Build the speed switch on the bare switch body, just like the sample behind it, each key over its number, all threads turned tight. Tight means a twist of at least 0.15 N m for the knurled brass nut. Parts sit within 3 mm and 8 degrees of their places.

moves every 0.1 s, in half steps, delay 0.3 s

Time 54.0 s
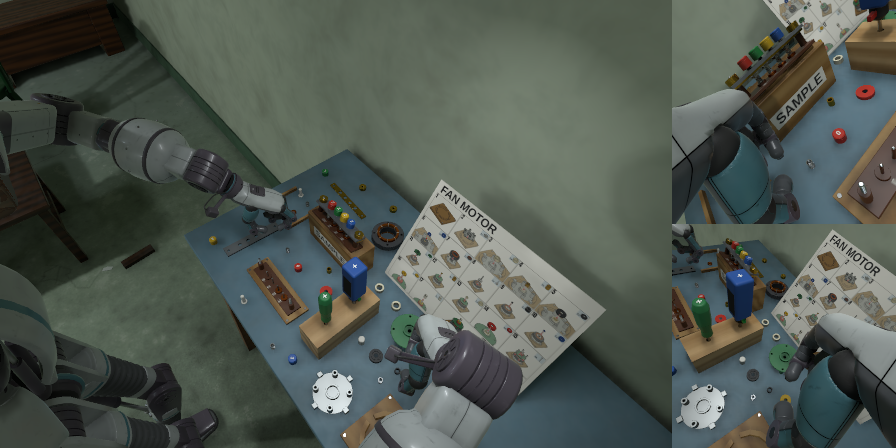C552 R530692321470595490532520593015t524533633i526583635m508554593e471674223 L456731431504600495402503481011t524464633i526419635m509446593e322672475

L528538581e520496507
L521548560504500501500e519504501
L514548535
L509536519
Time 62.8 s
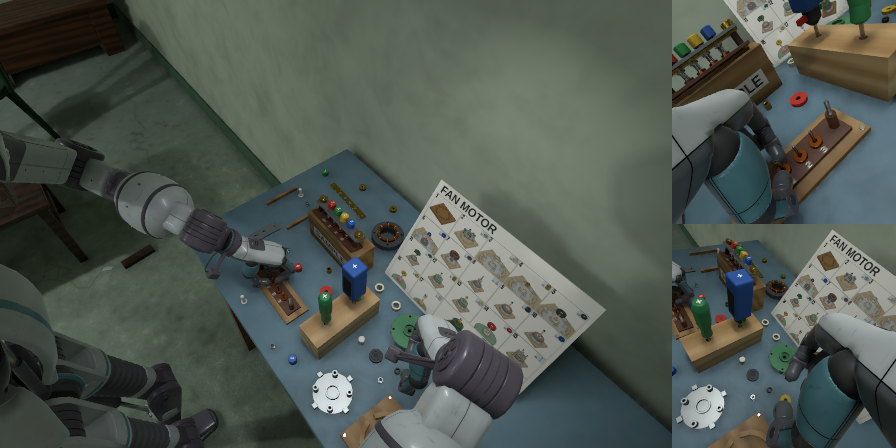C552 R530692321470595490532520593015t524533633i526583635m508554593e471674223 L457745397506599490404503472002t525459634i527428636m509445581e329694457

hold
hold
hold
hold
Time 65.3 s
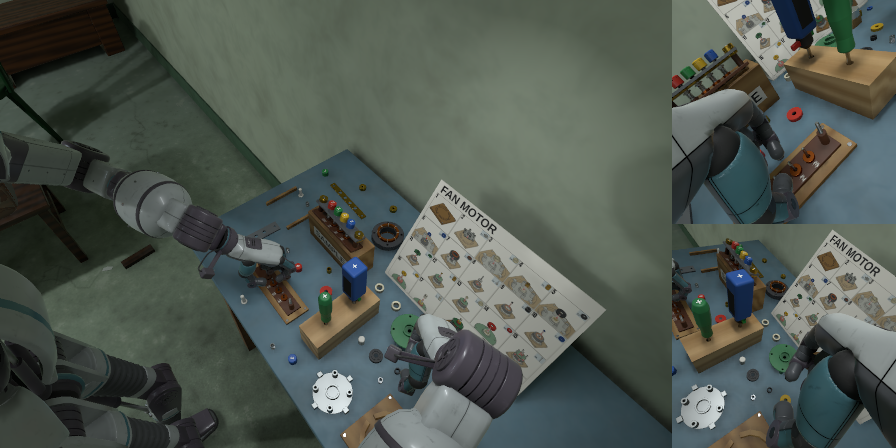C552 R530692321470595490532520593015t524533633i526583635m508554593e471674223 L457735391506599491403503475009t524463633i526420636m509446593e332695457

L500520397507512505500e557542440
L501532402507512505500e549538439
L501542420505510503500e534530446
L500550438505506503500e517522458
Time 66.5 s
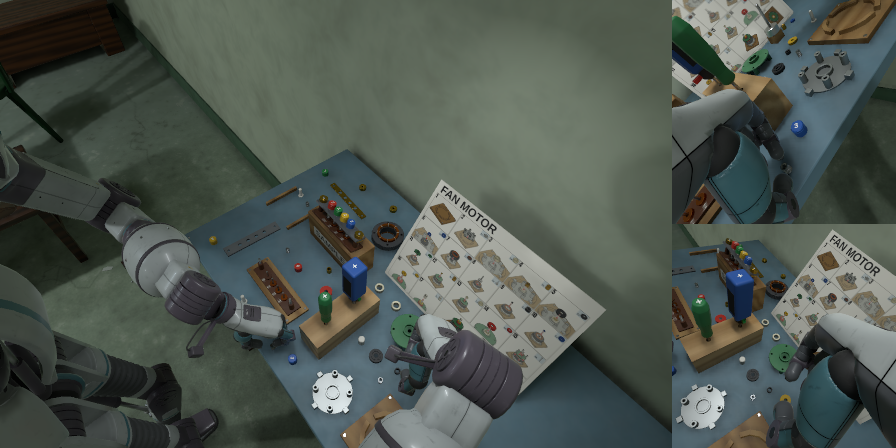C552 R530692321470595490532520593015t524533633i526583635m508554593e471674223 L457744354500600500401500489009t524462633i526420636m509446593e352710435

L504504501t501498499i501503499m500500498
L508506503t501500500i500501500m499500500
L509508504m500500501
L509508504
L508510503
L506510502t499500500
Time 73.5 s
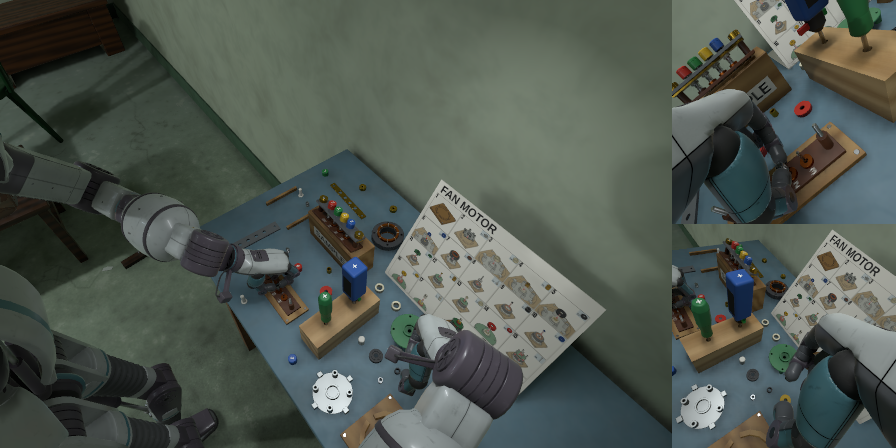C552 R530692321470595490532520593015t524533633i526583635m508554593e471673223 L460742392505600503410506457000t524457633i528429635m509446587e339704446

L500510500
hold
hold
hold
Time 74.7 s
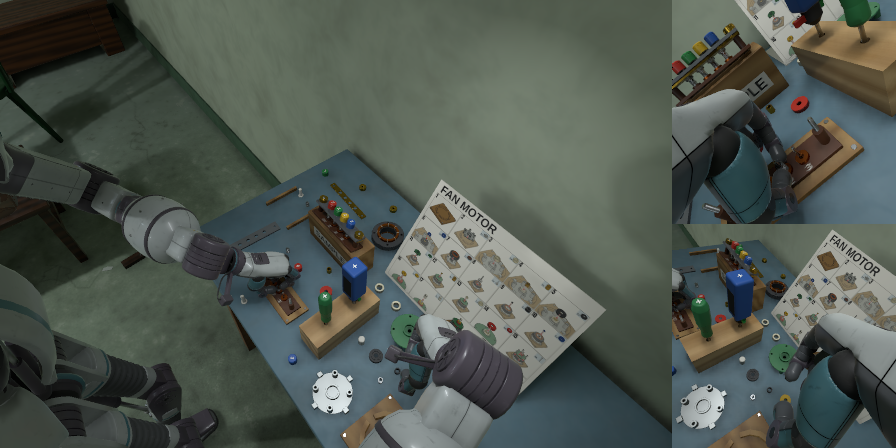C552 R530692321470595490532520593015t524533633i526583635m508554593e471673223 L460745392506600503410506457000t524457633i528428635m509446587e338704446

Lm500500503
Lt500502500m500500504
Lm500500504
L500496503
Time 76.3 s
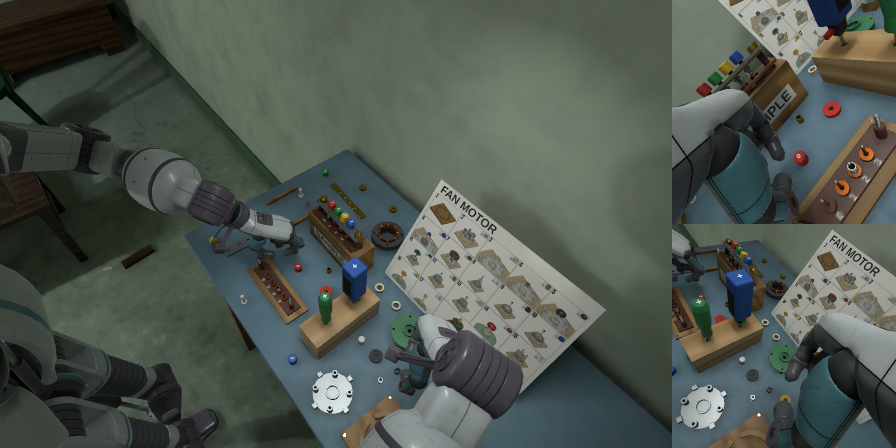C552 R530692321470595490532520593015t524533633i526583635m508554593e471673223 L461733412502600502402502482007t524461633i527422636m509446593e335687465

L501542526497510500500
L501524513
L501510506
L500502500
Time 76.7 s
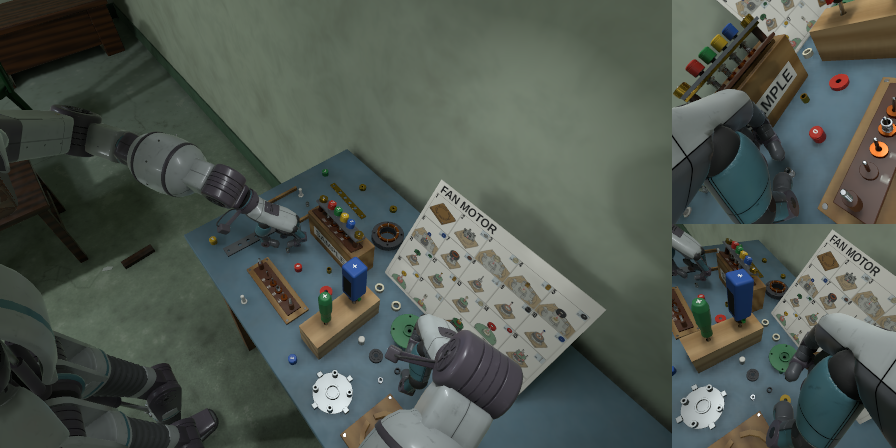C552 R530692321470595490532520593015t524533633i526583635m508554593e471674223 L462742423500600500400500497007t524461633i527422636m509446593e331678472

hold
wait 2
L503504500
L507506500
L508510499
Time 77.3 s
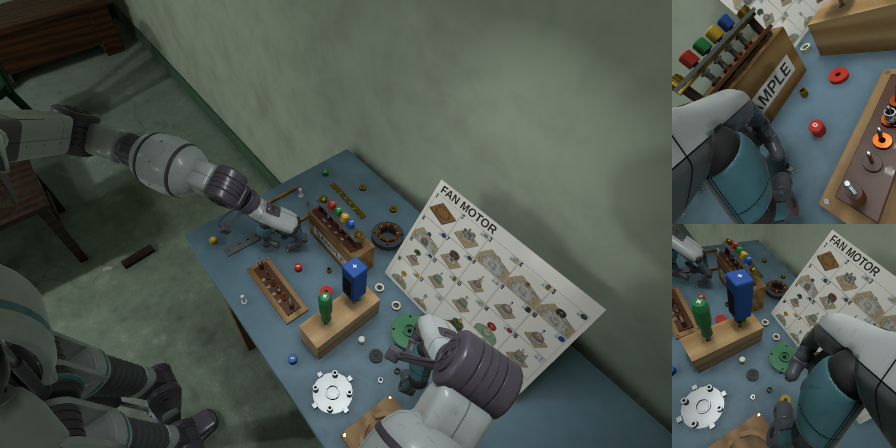C552 R530692321470595490532520593015t524533633i526583635m508554593e471674223 L462744424500600499400500498007t524461633i527422636m509446593e331678472

L508508499
L506510499
L504508501
L503510500
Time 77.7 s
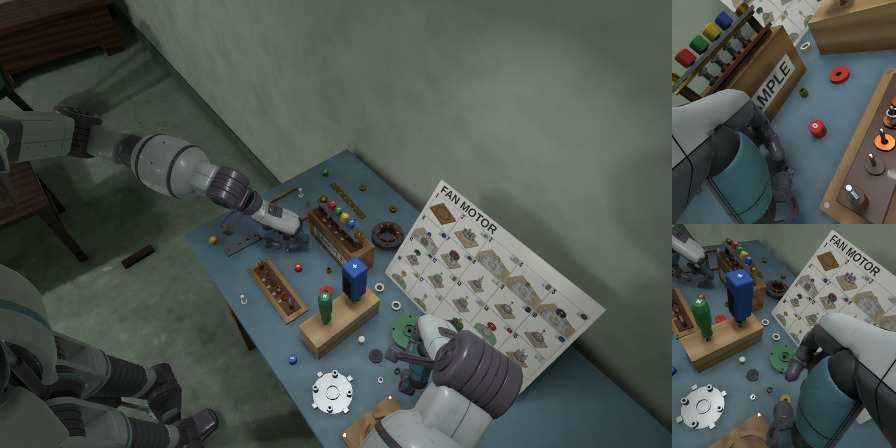C552 R530692321470595490532520593015t524533633i526583635m508554593e471674223 L463745424500600499400500498007t524461633i527422636m509446593e332679471

L503510500
L503512500
L502512501
L500512500
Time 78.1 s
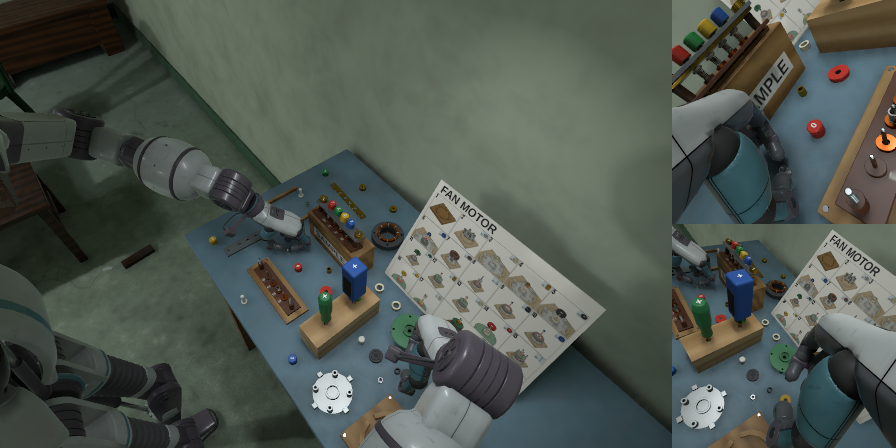C552 R530692321470595490532520593015t524533633i526583635m508554593e471674223 L464747424500600499400500498007t524461633i527422636m509446593e332680471

L498512499
L498512499
L500500500
L498498499i499499501
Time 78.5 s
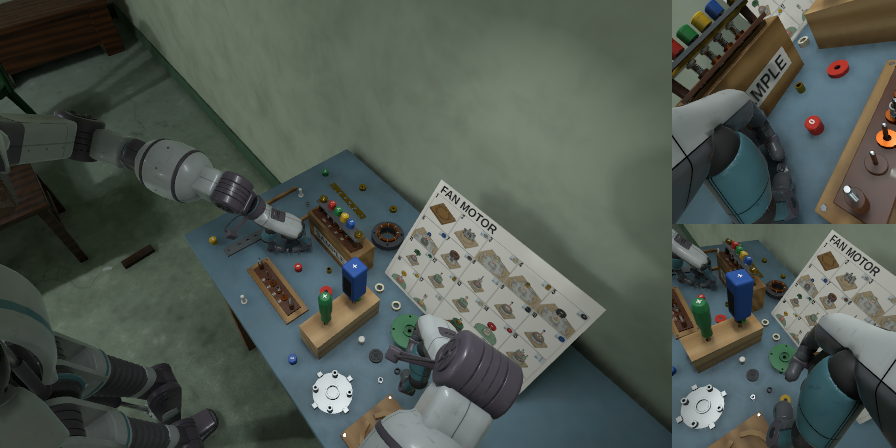C552 R530692321470595490532520593015t524533633i526583635m508554593e471674223 L464749424500600499400500498007t524461633i527422635m509446593e333681470

hold
hold
hold
hold
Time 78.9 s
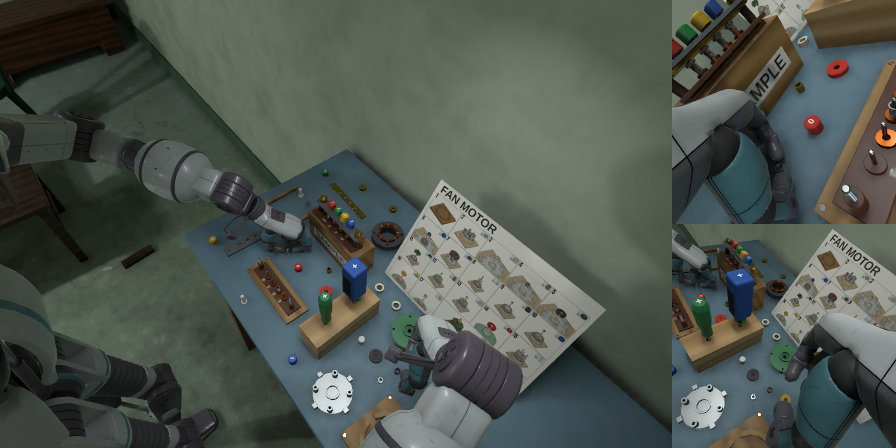C552 R530692321470595490532520593015t524533633i526583635m508554593e471674223 L464749424500600499400500498007t524461633i526422635m509446593e333681470

Lt500499500i500502500
Lt500495500i501505500
hold
Li501505500
Lt500498500i500505500
Lt500498500i500505500
Lt500501500i500501500
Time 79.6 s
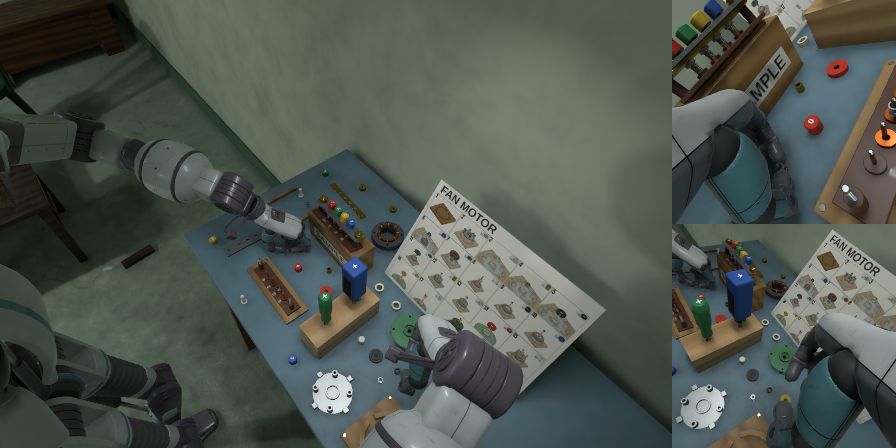C552 R530692321470595490532520593015t524533633i526583635m508554593e471674223 L464749424500600499400500498001t524457633i527426635m509446593e332681470

Lt500500499i500500499m500500497
L500500500
L500494500t500497499i500502499m500500496
L500484500m500500497
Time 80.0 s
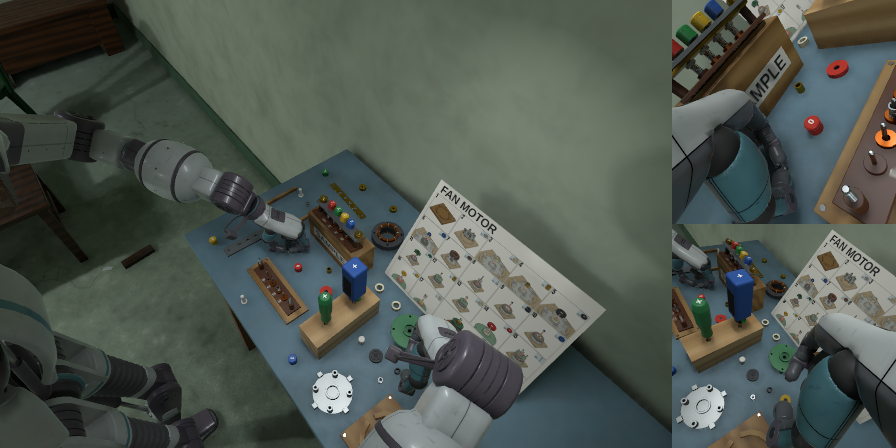C552 R530692321470595490532520593015t524533633i526583635m508554593e471674223 L464749424500600499400500498000t524457633i527429636m509446593e333681470

L500472497m500500497
L497462493500496500500
L494450484501492498500
L491442471501486498500
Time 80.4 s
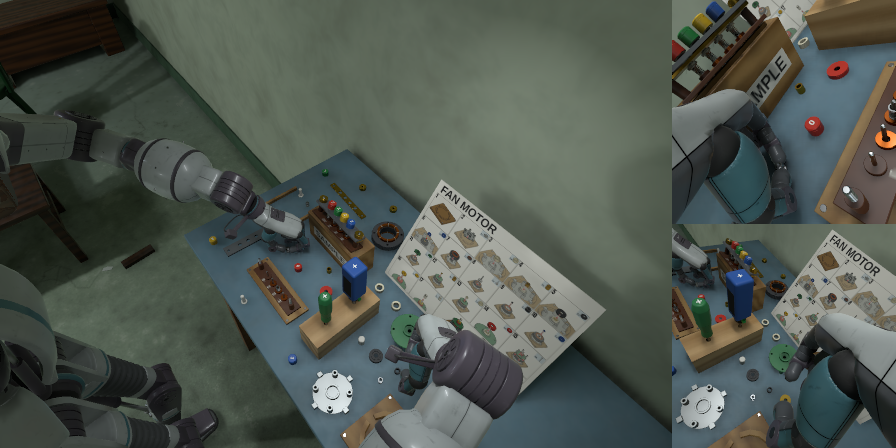C552 R530692321470595490532520593015t524533633i526583635m508554593e471674223 L464748424500600499400500498000t524457633i527429635m509446589e332681470

L486446451501480498500
L482456436502472497500
L479474423502468497500e514554453
L479492423502466497500e516562443
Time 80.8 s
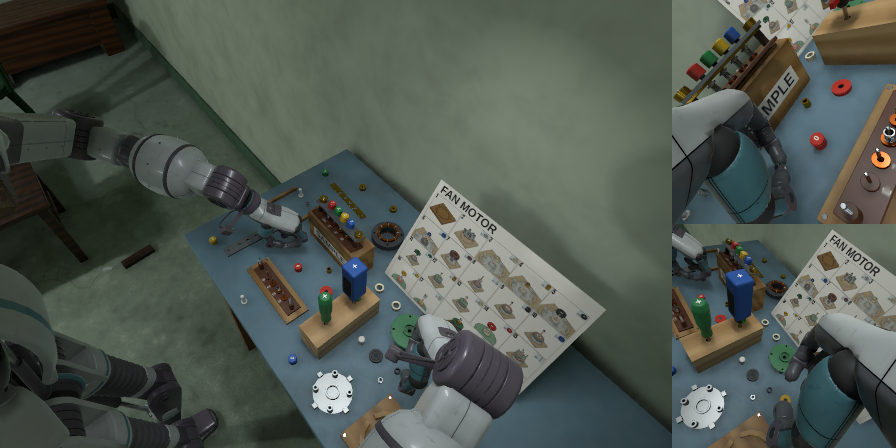C552 R530692321470595490532520593015t524533633i526583635m508554593e471674223 L463738421501600500400501493000t524456633i527429635m509446587e332680470

L481510427502468497500e514564436
L480522434502470497500e510562434
L486522451502478497500
L490520469504486498500
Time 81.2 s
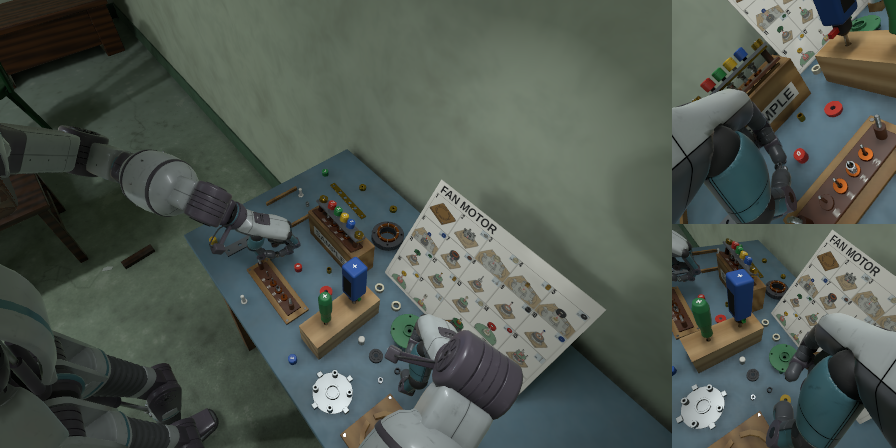C552 R530692321470595490532520593015t524533633i526583635m508554593e471674223 L459732408503600501404503472000t524456633i527429635m509446587e334690462

L496512485503494500500
hold
hold
hold
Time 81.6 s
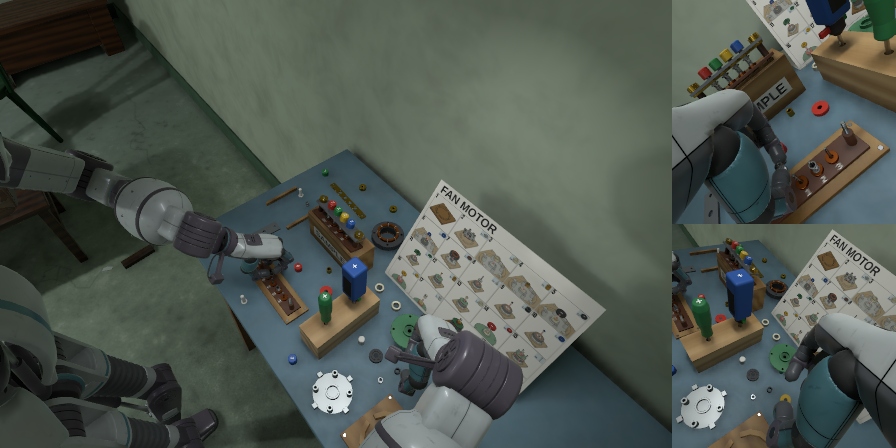C552 R530692321470595490532520593015t524533633i526583635m508554593e471674223 L456736398506600502410506457000t524456633i527429635m509446587e335699452

L501502498
L501504498
L501506498
L500508500
L500510500
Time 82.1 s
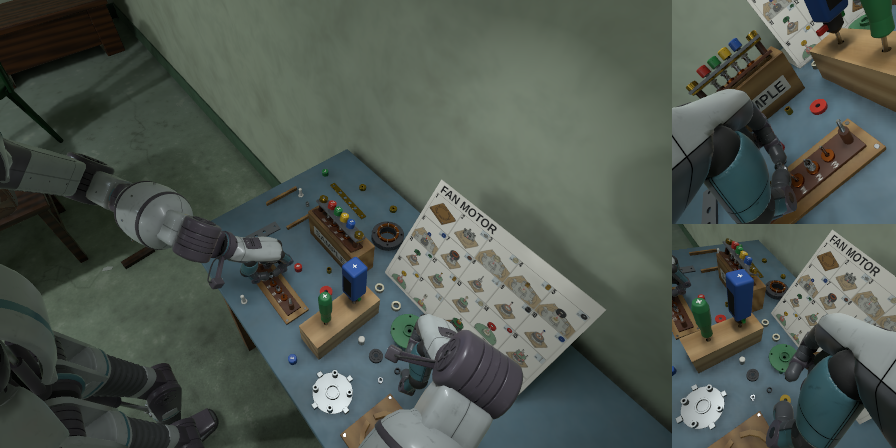C552 R530692321470595490532520593015t524533633i526583635m508554593e471674223 L456737397505600503410506457000t524456633i527429635m509446587e335700451

L500512500
L500512500
L500510500
L500510500
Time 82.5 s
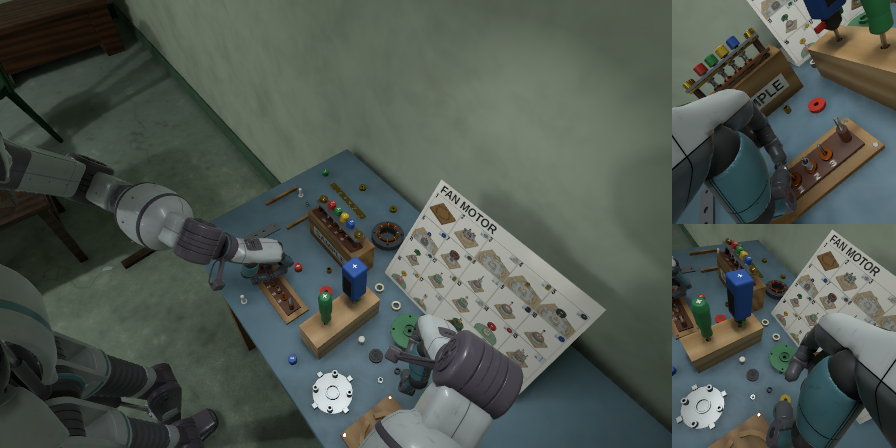C552 R530692321470595490532520593015t524533633i526583635m508554593e471674223 L456738397505600503410506457000t524456633i527429635m509446587e335700450

L500510500
L500512500
L500512500
L500512500
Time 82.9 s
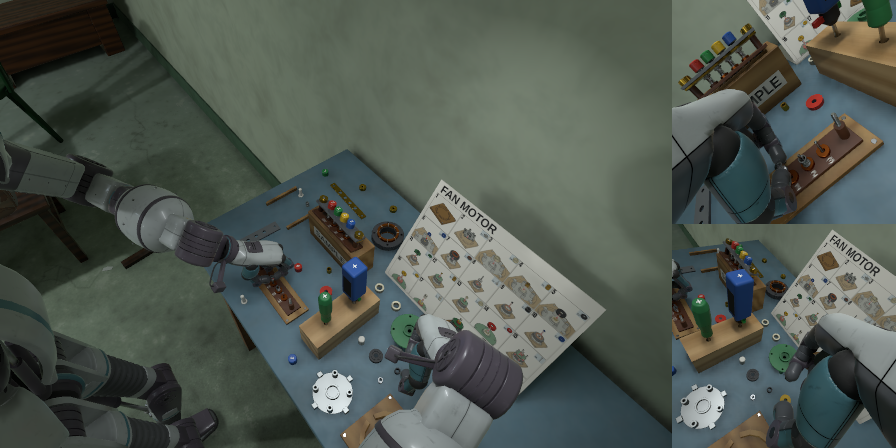C552 R530692321470595490532520593015t524533633i526583635m508554593e471674223 L456740397505600503410506457000t524456633i527429635m509446587e334701450

L500510500
L498510499
L498510499
L500510500
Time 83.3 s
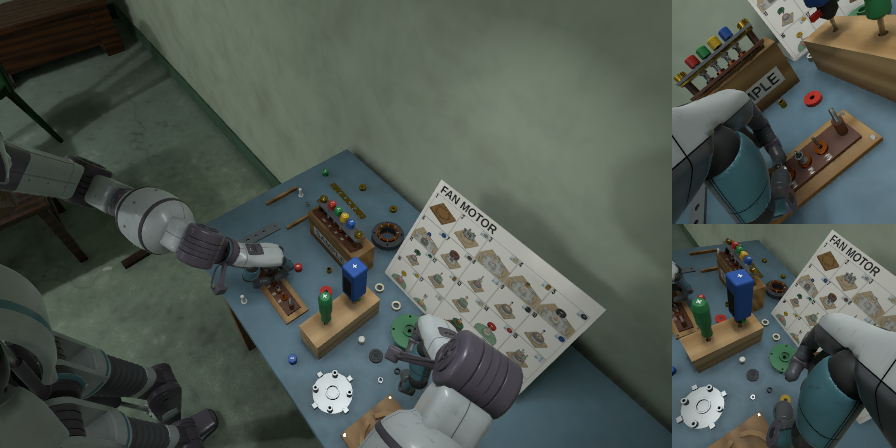C552 R530692321470595490532520593015t524533633i526583635m508554593e471674223 L456743397505600503410506457000t524456633i527429635m509446587e333701449

hold
L500502500
hold
hold
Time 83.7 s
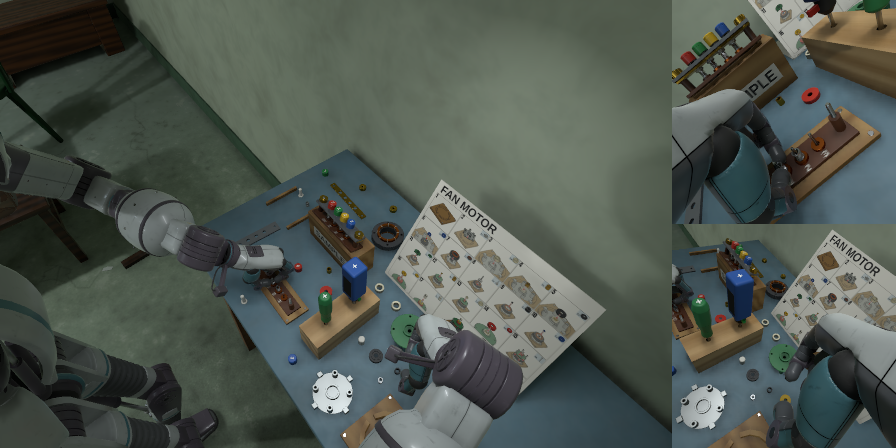C552 R530692321470595490532520593015t524533633i526583635m508554593e471674223 L456745397505600503410506457000t524456633i527429635m509446587e333702449

Lt500499500i500501500
Lt500501500i500501500
Li500499500
Lt500501500
Lt500501500i500498500
Lt500502500i500498500
Lt500506501i499495500
Lt500507501i499495500m500500503
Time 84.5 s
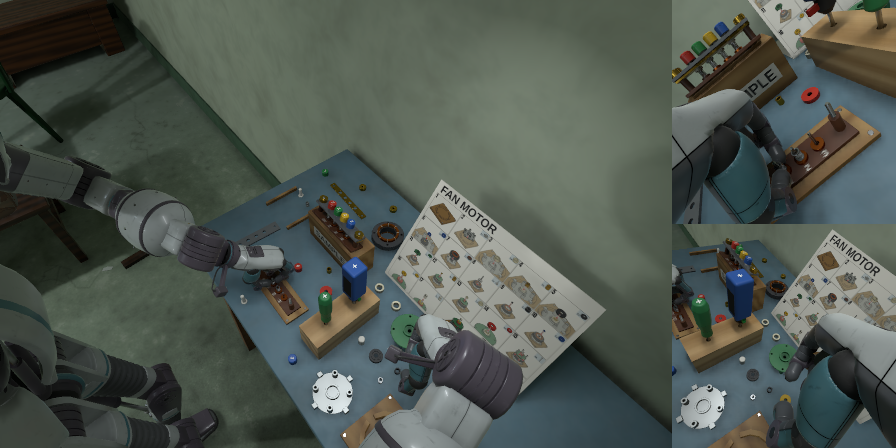C552 R530692321470595490532520593015t524533633i526583635m508554593e471674223 L456745397505600503410506457000t524457633i527428635m509446587e333702449

Lt500505501m500500504
Lt501500500m500500505
L500496500
L500488503
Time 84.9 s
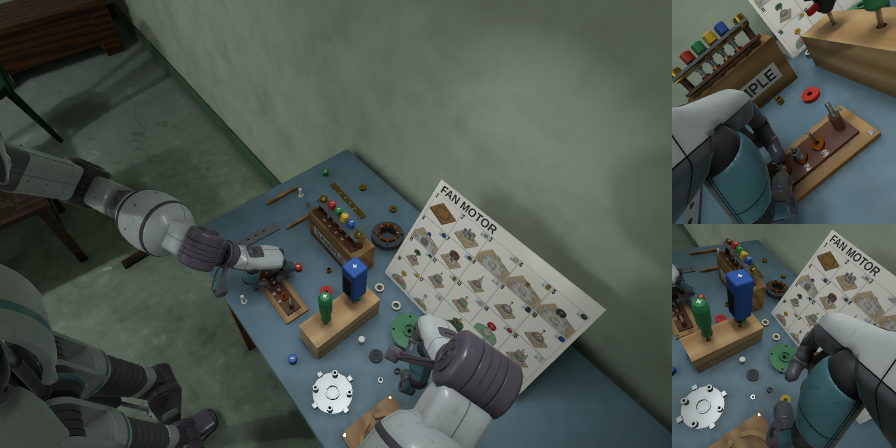C552 R530692321470595490532520593015t524533633i526583635m508554593e471674223 L456745397505600503410506457008t524463633i526423635m509446588e333702449

L500478507t500499500
L499468512m500500501e507488517
L498458523e505478528
L497444545499502502500
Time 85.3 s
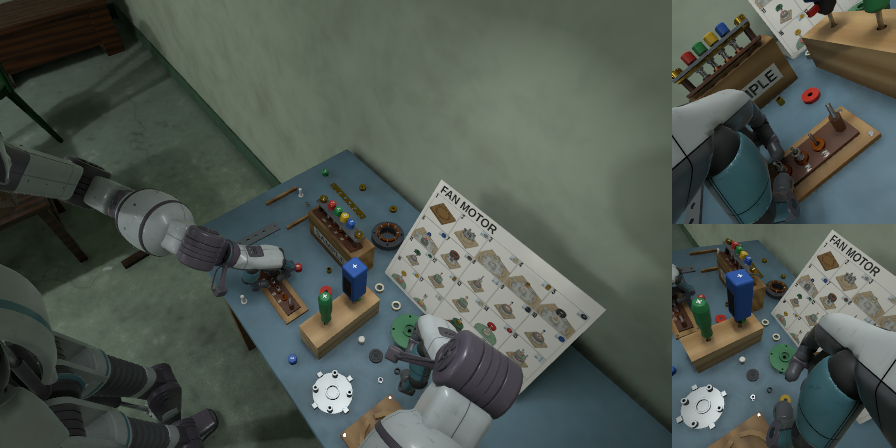C552 R530692321470595490532520593015t524533633i526583635m508554593e471674223 L456744397505600503410506457008t524462633i526422636m509446592e333701449

L498442572
L498454592498502503500
L502468607498504503500
L507478613e473434559
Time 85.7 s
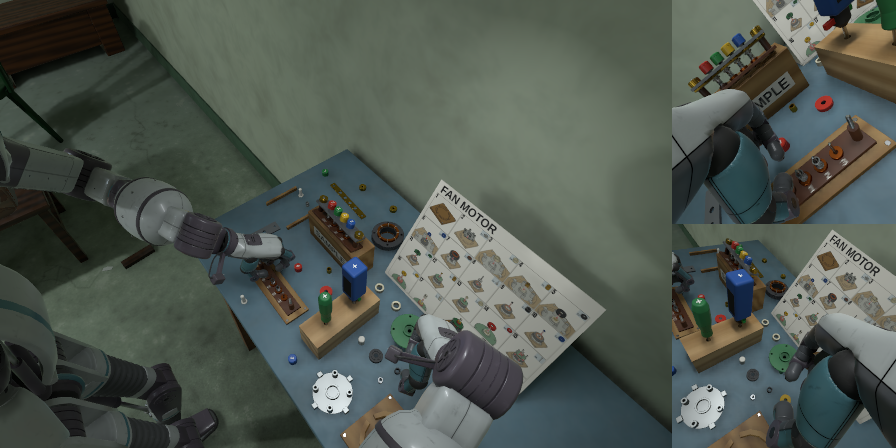C552 R530692321470595490532520593015t524533633i526583635m508554593e471673223 L456734403505600503410506457008t524462633i526422636m509446593e332695457

L515490616499504502500
L522498614499504502500
L531506611499504502500
L536514607499502502500
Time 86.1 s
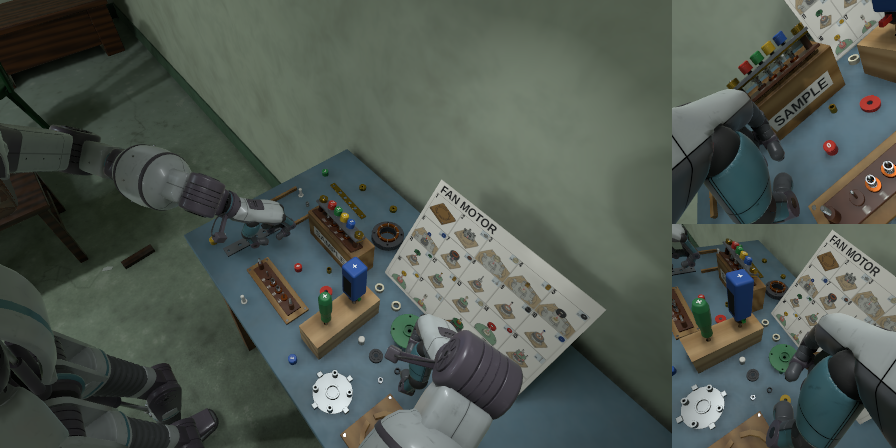C552 R530692321470595490532520593015t524533633i526583635m508554593e471674223 L457728425503600502409504459008t524462633i526422636m509446593e327682468

L544526603499502502500
L548534598499504502500
L546544587499504502500e531492508
L540550571e529498504
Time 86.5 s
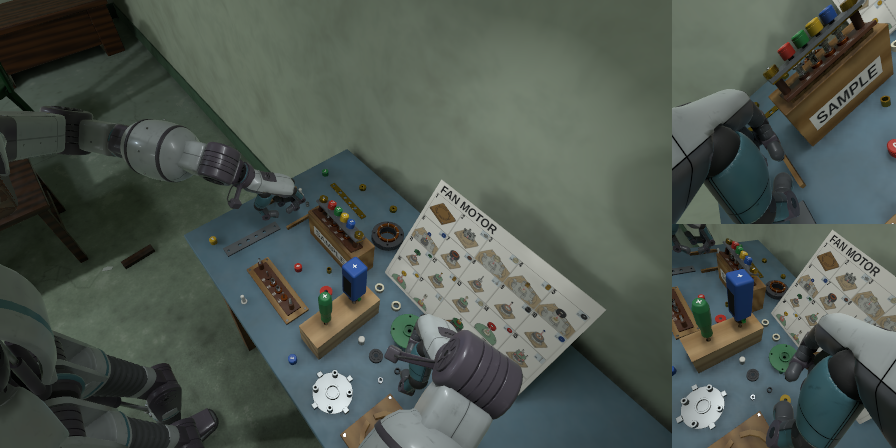C552 R530692321470595490532520593015t524533633i526583635m508554593e471674223 L463730447501600501408502462008t524462633i526422636m509446593e328676473

L530550548e524508497
L517542527e515512493
L508526513e507510493
L502510504501502498500
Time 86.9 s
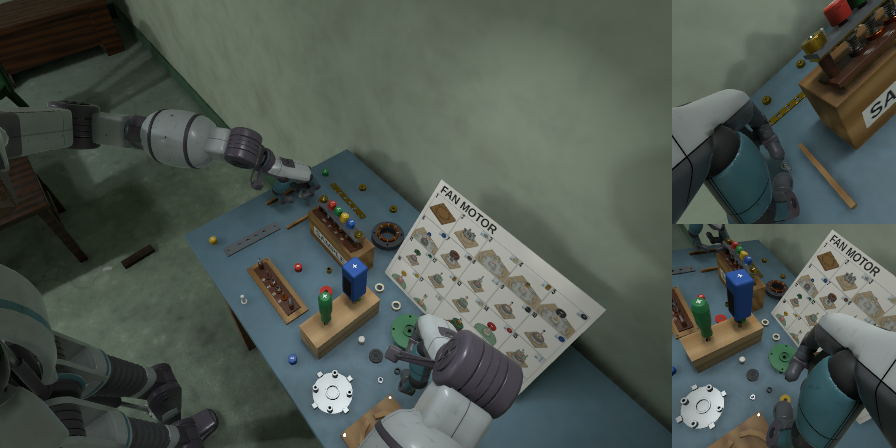C552 R530692321470595490532520593015t524533633i526583635m508554593e471673223 L471738462500600500407500463008t524462633i526422636m509446593e333675474

L498506499
L498502499500500500500
hold
L501502498
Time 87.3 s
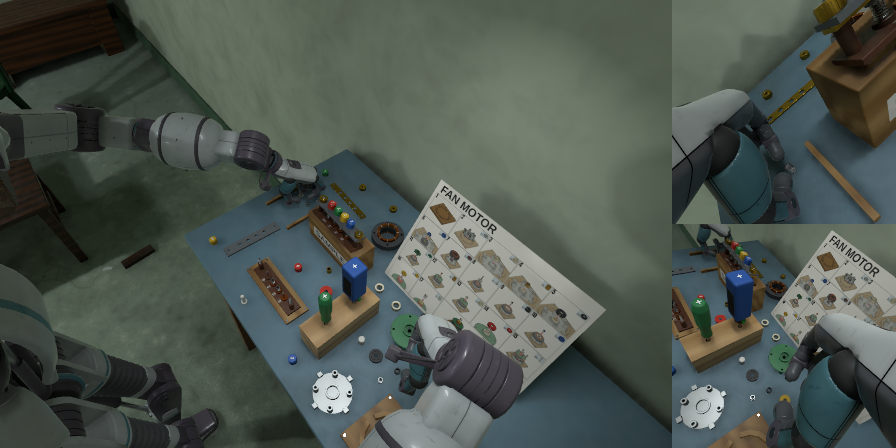C552 R530692321470595490532520593015t524533633i526583635m508554593e471673223 L474743466500600500407500464008t524462633i526422636m509446593e335677473

L504504501
L506506502
L508508503
L509508501
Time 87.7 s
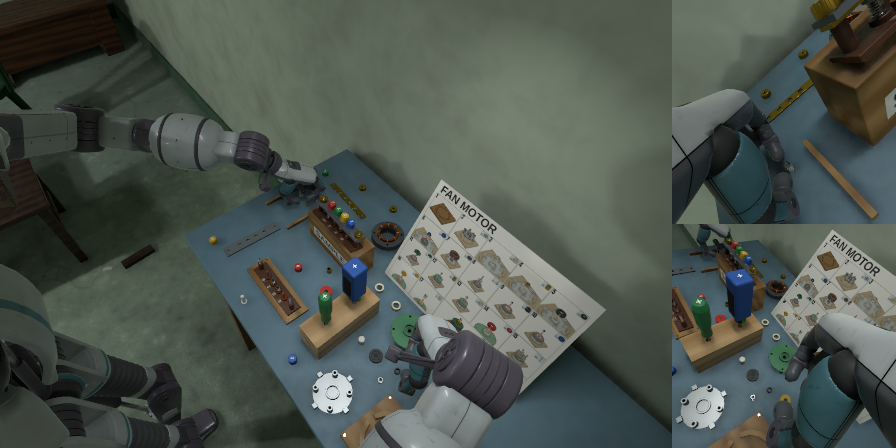C552 R530692321470595490532520593015t524533633i526583635m508554593e471674223 L474744466500600500407500464008t524462633i526422636m509446593e335677473

L509508501
L507508500
L504510501
L502512501
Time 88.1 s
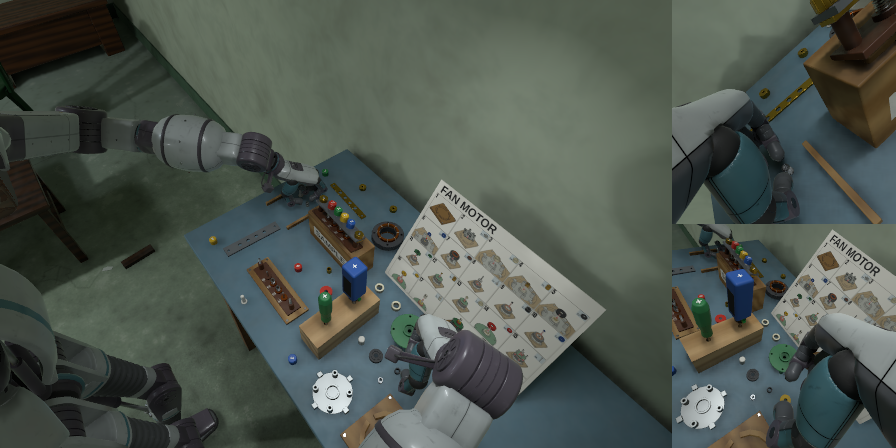C552 R530692321470595490532520593015t524533633i526583635m508554593e471674223 L476745466500600500407500464008t524462633i526422636m509446593e336678473

L502512501
L500512500
L500512500
L500512500
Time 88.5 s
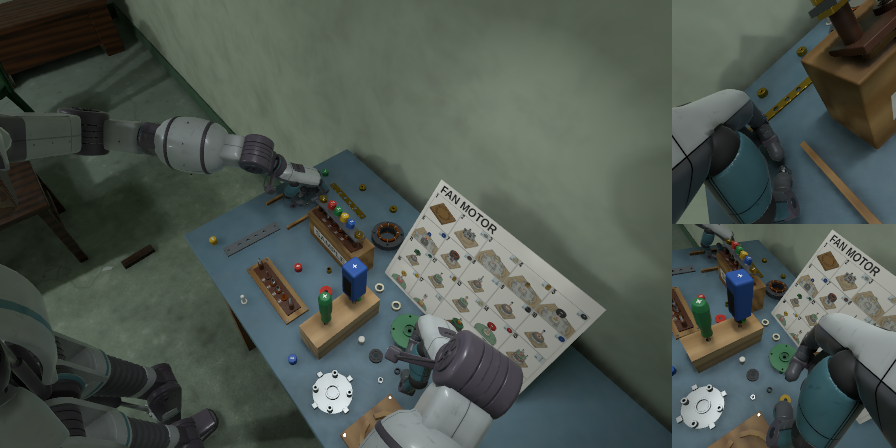C552 R530692321470595490532520593015t524533633i526583635m508554593e471674223 L476747466500600500407500464008t524462633i526422636m509446593e338679472

L500512500
L500512500
L500500500
Li500499501
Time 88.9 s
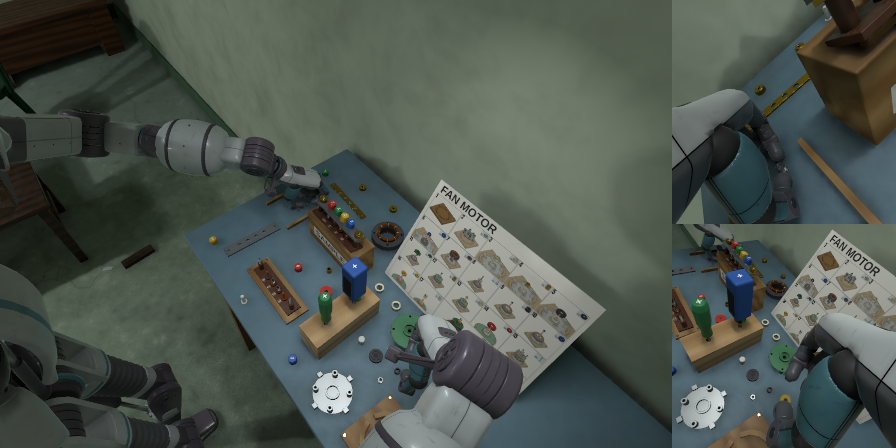C552 R530692321470595490532520593015t524533633i526583635m508554593e471674223 L477750466500600500407500464007t524462633i526422635m509446593e338680471

Li500499501
L500500500
hold
hold
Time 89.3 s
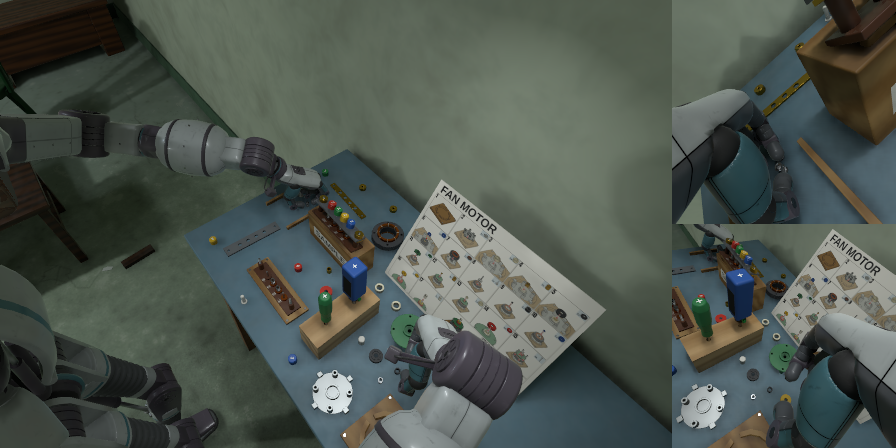C552 R530692321470595490532520593015t524533633i526583635m508554593e471674223 L477750466500600500407500464007t524462633i526422635m509446593e338680471

Lt500498500i500502501
Lt500495500i500505500
hold
Lt500496500i501505500
Lt500497500i501505500
Lt500497500i501505500
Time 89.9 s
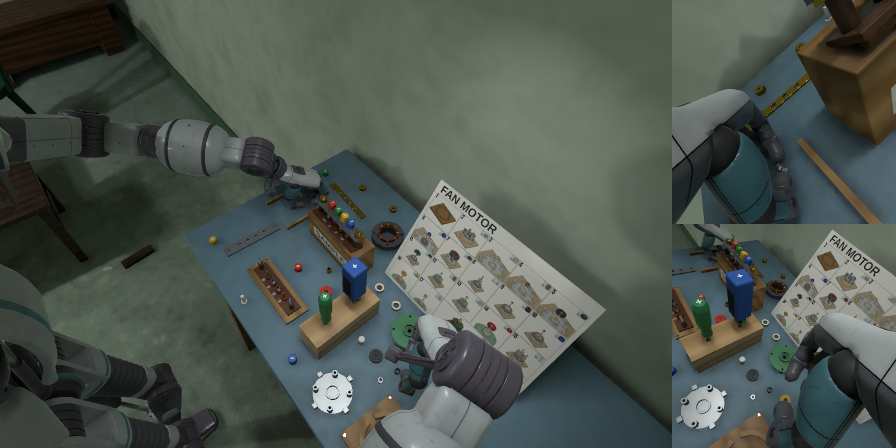C552 R530692321470595490532520593015t524533633i526583635m508554593e471674223 L477749466500600500407500464005t524460633i526424636m509446593e338680471

Lt500501499i500500499
Lt500500498i500500499m500500498
L500498500m500500496
L500490500t500497499i500502500
